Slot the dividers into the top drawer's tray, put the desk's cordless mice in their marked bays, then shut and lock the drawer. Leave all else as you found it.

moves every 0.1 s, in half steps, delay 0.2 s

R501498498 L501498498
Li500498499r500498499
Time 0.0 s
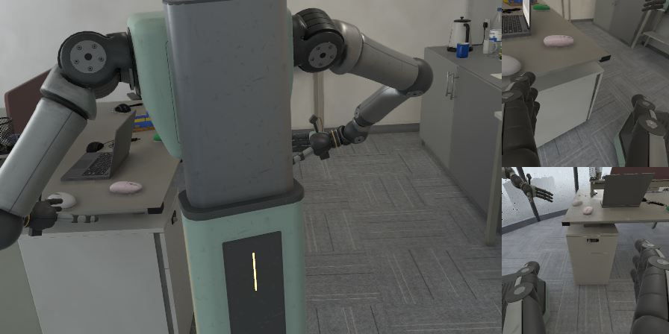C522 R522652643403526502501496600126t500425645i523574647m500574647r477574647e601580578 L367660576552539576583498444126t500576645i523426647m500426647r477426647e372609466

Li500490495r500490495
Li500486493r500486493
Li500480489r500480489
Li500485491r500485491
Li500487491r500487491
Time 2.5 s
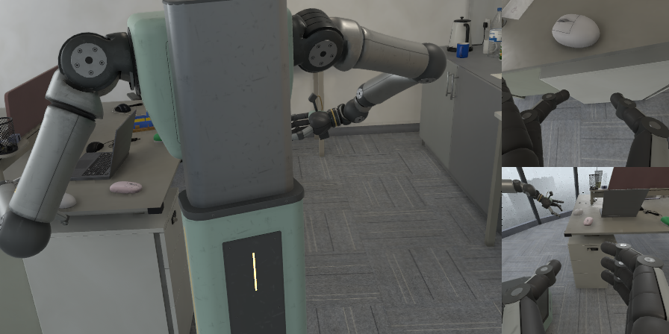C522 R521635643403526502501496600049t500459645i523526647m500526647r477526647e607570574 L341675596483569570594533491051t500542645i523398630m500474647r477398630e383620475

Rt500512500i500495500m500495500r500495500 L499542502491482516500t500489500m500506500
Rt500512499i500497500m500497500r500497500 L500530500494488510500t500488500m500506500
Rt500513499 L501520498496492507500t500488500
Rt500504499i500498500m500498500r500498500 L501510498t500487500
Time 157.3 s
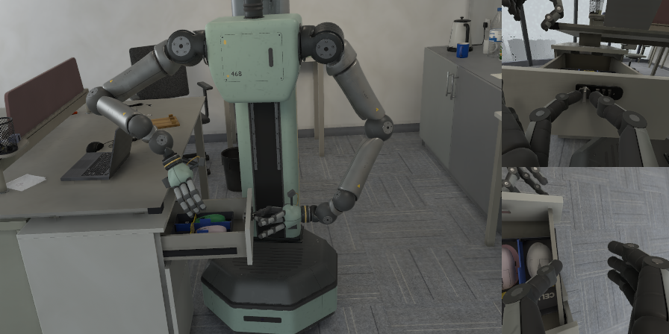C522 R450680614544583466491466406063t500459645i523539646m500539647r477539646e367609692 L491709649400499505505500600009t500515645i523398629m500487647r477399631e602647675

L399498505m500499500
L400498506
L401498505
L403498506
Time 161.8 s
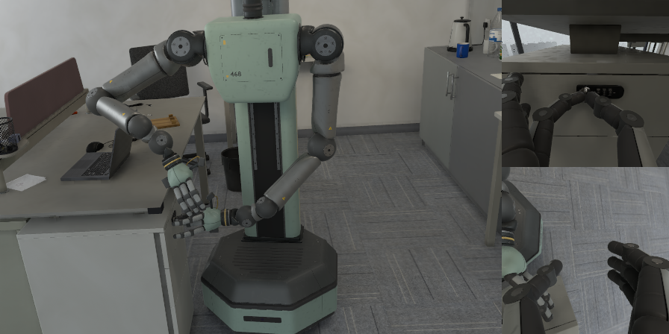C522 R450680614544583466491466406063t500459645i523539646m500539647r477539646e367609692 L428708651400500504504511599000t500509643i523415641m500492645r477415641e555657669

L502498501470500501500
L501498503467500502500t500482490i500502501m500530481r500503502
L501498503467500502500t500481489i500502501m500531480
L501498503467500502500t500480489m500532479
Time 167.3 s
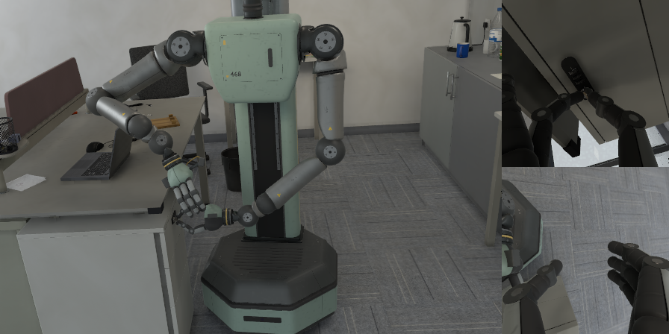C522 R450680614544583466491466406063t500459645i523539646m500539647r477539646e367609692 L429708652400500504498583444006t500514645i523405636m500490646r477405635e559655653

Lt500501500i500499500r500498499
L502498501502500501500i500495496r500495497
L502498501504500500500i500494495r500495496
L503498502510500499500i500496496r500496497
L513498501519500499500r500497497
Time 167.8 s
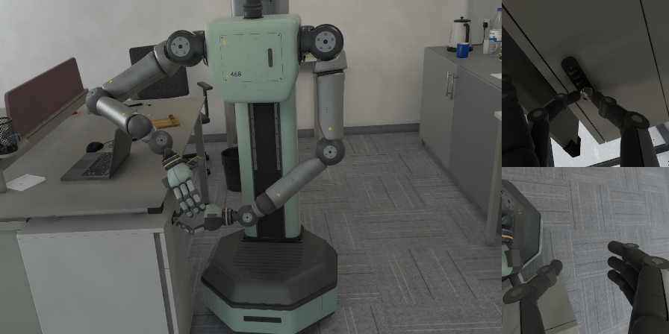C522 R450680614544583466491466406063t500459645i523539646m500539647r477539646e367609692 L429708652400500504497583445013t500517645i523403634m500486646r477401632e559655653

L525498500525500500500i500496496
L535498499528500499500i500495495
L545498497528500499500t500504500m500496500
L557500497526500498500t500507500m500492500r500498498
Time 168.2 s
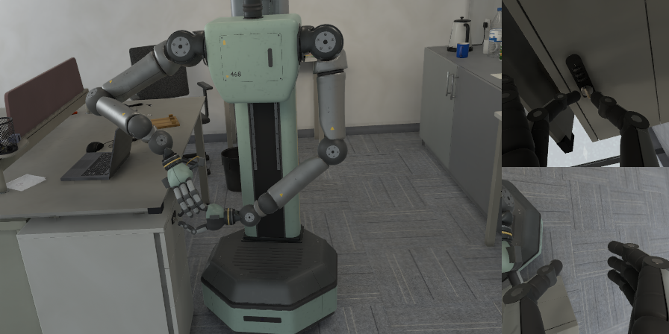C522 R450680614544583466491466406063t500459645i523539646m500539647r477539646e367609692 L432708651400500504498591458013t500517645i523403634m500486646r477400632e564655655

L561500497523500499500t500510500m500489500
L557498500519500499500t500511500m500489500
L546498500513500501500t500508500r500498498
L530498499509500500500r500495496
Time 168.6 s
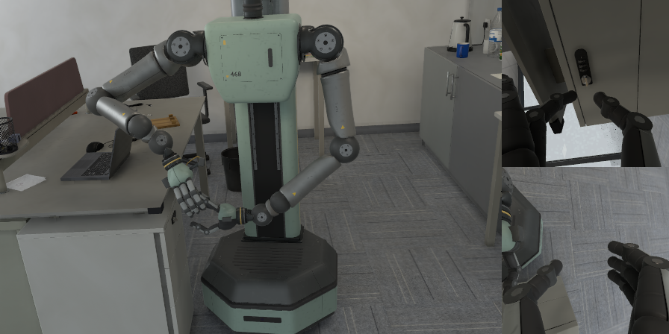C522 R450680614544583466491466406063t500459645i523539646m500539647r477539646e367609692 L444708651400501504500597476028t500523645i523402634m500477646r477402633e576654656

L518498501506500501500
L509500500
hold
Lr500498498
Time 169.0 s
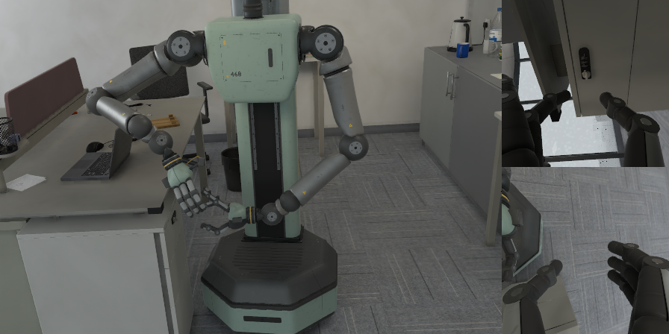C522 R450680614544583466491466406063t500459645i523539646m500539647r477539646e367609692 L450708651400500504500599483040t500530645i523402634m500472646r477400631e580653656

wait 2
Lr500497498
hold
Lr500498498
hold
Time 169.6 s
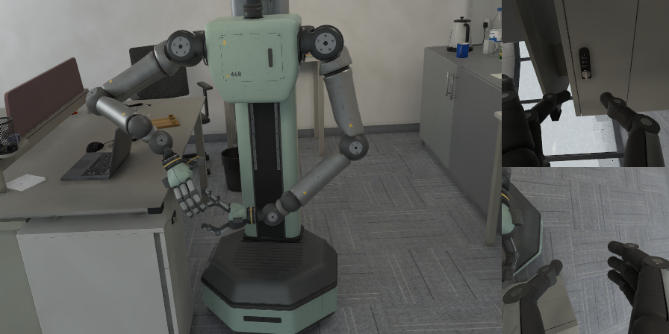C522 R450680614544583466491466406063t500459645i523539646m500539647r477539646e367609692 L450708651400500504499599483040t500530645i523402634m500472646r477399630e579653656

hold
hold
hold
hold
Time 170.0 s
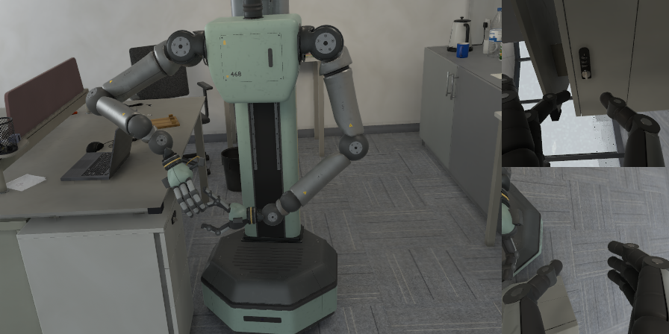C522 R450680614544583466491466406063t500459645i523539646m500539647r477539646e367609692 L450708651400500504499598483040t500530645i523402634m500472646r477397629e579653656

hold
hold
hold
hold
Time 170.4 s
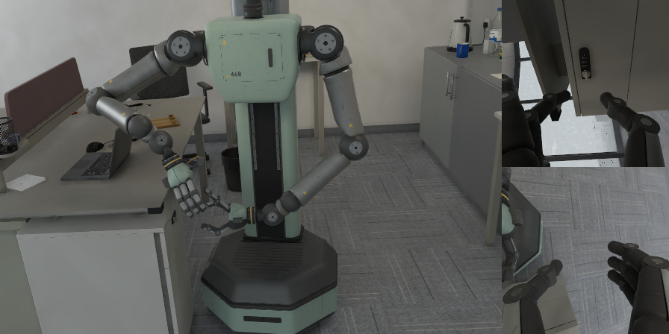C522 R450680614544583466491466406063t500459645i523539646m500539647r477539646e367609692 L450708651400500504499598483040t500530645i523402634m500472646r477397629e579653656

done
